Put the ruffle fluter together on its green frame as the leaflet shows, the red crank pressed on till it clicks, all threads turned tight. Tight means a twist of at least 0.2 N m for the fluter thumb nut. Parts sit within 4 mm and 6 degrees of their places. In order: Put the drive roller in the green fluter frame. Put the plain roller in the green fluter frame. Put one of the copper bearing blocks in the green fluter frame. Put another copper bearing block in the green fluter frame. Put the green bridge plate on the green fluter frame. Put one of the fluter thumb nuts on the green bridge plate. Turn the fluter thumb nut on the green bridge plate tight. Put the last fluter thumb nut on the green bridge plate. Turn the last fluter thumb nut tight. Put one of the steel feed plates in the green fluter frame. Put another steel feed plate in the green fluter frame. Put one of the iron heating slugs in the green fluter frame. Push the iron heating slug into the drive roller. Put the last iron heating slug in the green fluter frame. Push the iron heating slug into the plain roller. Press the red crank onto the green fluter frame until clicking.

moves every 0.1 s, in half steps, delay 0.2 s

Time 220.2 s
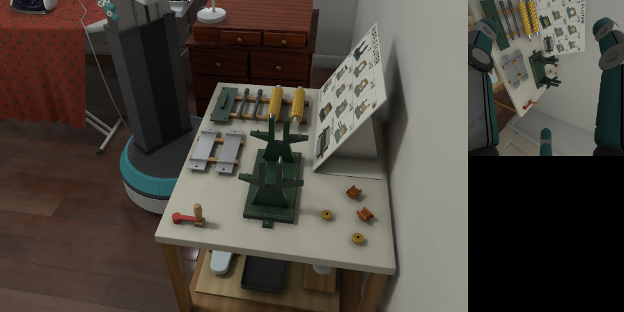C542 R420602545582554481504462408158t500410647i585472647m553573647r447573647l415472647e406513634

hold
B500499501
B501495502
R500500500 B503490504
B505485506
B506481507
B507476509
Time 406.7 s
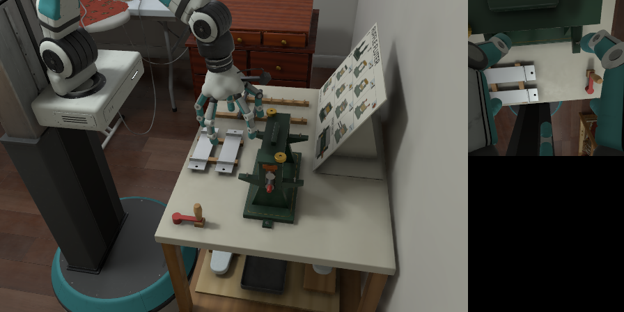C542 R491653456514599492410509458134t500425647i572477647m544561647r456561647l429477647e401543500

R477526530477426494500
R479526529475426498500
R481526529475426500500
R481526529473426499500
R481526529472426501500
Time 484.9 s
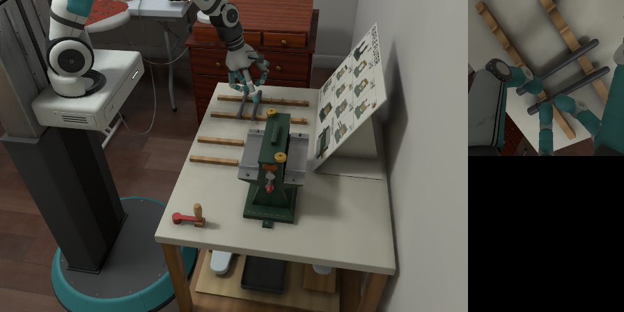C542 R506686546531595493407532519025t500479635i612464630m512517635r488516634l388464630e422551525

Rt500449501i480507511m530542502r470542502l519507511
Ri488504506m519526496r481526496
hold
hold
Rl501500500
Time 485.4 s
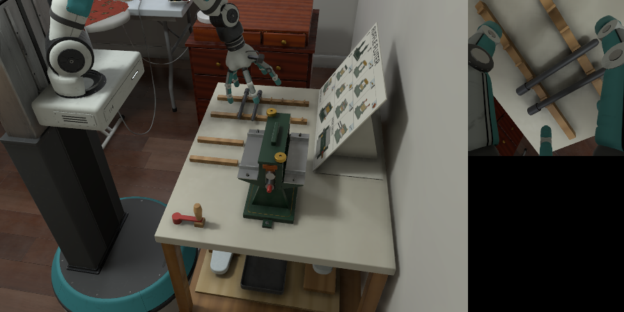C542 R506686546531595493407532519158t500412647i587472646m551570648r449570648l413472646e422551525

Rt500508500i496501500m498497500r502497500l504501500
Rt500512500i493502500m496494500r504494500l507502500
Rt500511500i491503500m494492500r506492500l509503500
Rt500508500i490503500m494492500r506492500l510503500
Rt500506500i490503500m494492500r506492500l510503500
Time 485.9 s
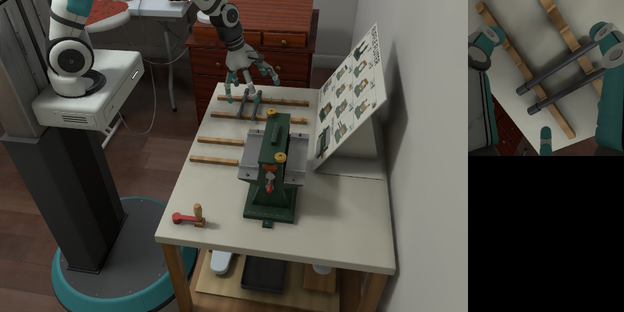C542 R506686546531595493407532519145t500421647i578475647m548566647r452566647l421475647e422551525

Ri490503500m494492500r506492500l510503500
Rt500504500i490503500m494491500r506491500l510503500
Rt500505500i489504500m493491500r507491500l510503500
Rt500507500i489504500m493491500r507491500l510503500
Rt500507500i489504500m493491500r507491500l510503500
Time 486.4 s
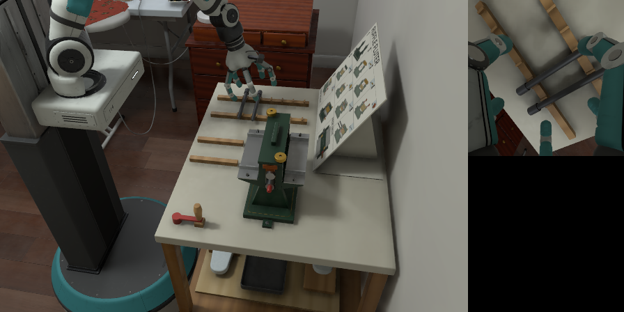C542 R506686546531595493407532519121t500429647i564479647m540554647r460554647l435479647e422551525

Rt500508500i489503500m493491500r507491500l511503500
Rt500508500i489503500m493491500r507491500l511503500
Rt500509500i489504500m493491500r507491500l511504500
Rt500508500i489504500m493490500r507490500l511504500
Rt500509500i489504500m493490500r507490500l511504500
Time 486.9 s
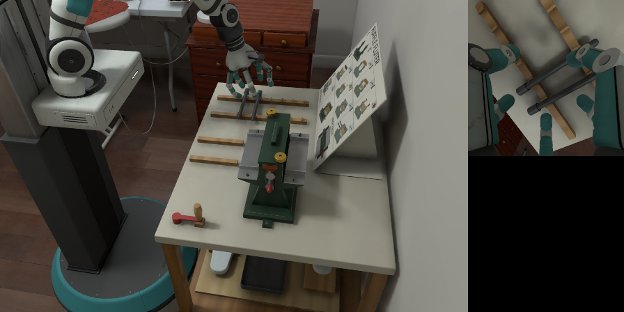C542 R506686546531595493407532519091t500441647i548484647m529541647r471541647l451484647e422551525

Rt500510500i489504500m493490500r507490500l511504500
Rt500511500i489504500m493491500r506491500l511504500
Rt500511500i495502500m497495500r503495500l506502500
Rt500511500i495501500m497496500r503496500l506502500
Rt500511500
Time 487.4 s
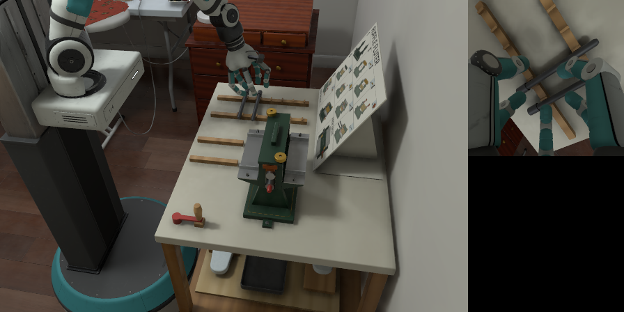C542 R506686546531595493407532519057t500456647i532490647m519527647r480527647l467490647e422551525

Rt500506500
Rt500502499i498501499m499498499r501498499l503501499
Rt500502500i499500500m500500499r500500499l501500500
Rt500502500
Rt500502500l499500500
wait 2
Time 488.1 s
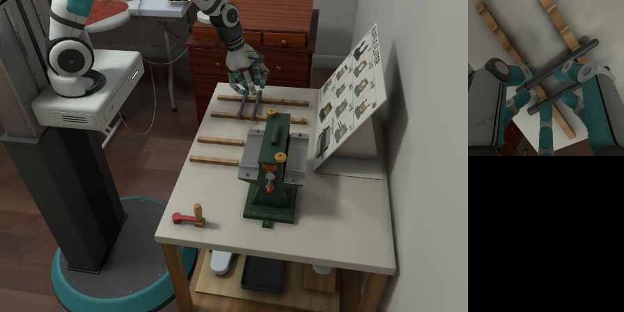C542 R506686546531595493407532519044t500470647i528491647m517524646r482524646l472491647e422551525

R505518498501498498500i501500500
R512538496
R514548496
R514546496503500499500
R513540494
R510530495
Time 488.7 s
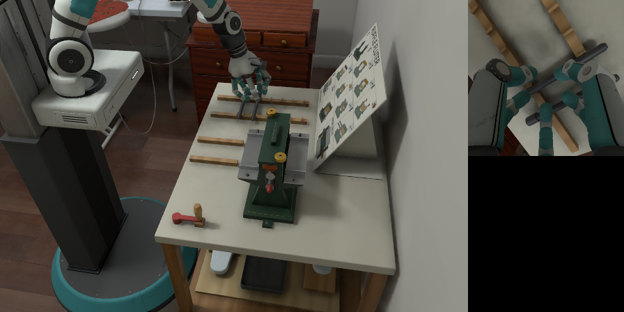C542 R509693546532595493407532518044t500470647i529491647m518524646r482524646l471491647e428555527

R505516498
R501504498
Rr499501501
Rm500500501
Rt500502500i498501500r500501501l502500500
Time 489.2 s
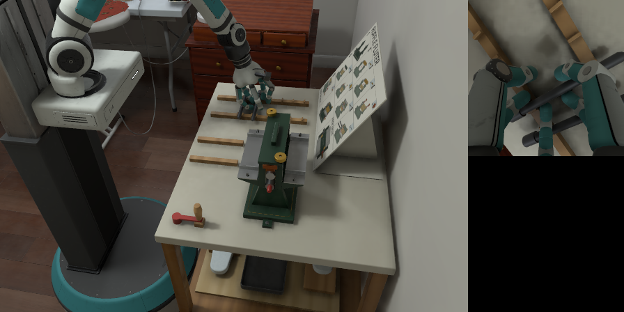C542 R511700545532595494407533518043t500470647i529491647m517524646r483523646l471491647e434559528

Rt500505500i495502500m498497501r502498501l505501500
Rt500505500i495502500m497496500r503497500l505501500
Rt500505500i494502500m496495500r503496500l505502500
Rt500505500i494502500m496495500r503495500l506502500
Rt500505500i494502500m496495500r503496500l506502500
Rt500505500i494502500m500499499r500500499l506502500
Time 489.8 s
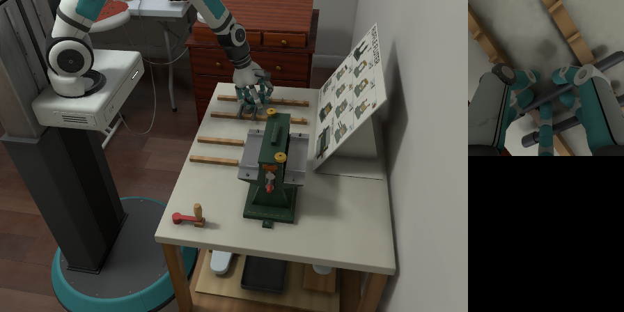C542 R511700545532595494407533518034t500476647i523493647m515520647r485521647l477492647e434559528

Rt500505500i494502499r500500499l506502499
Rt500505500i494502499l506502499
Rt500505500i494502499l506502499
Rt500505500i495502500l505502500
Rt500505500i495502500l505502500
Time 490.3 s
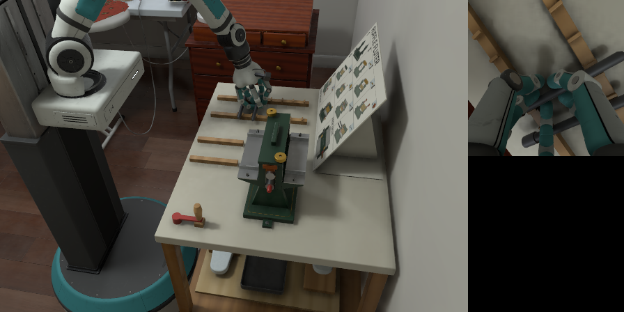C542 R511700545532594494407533518028t500485647i514495647m514521647r486521647l486495647e434559528

Rt500506500i494503500l505503500
Rt500506500i493503499l506503499
Rt500507499i491504501l508503501
Rt500504498i491503499m498496499r501497499l509503500
Rt500506496i492503493m497494497r503494498l508503494
